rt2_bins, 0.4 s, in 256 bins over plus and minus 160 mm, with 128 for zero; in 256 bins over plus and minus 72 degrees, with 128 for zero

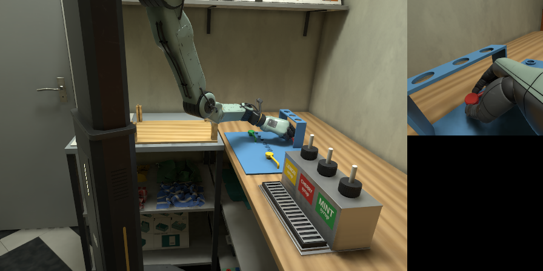R 770 32 39, 77 3 -64, 15 -98 13, 15, tips 19 31 149, 21 78 150, 8 53 83, -13 49 74. Base. Camera -309 -800 533, 53 77 -37, 83 -56 3

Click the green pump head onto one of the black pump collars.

0 84 126 137 127 128 135 254 128 128 128 128 128 128 128 128 124 128 129 124 128 128 128
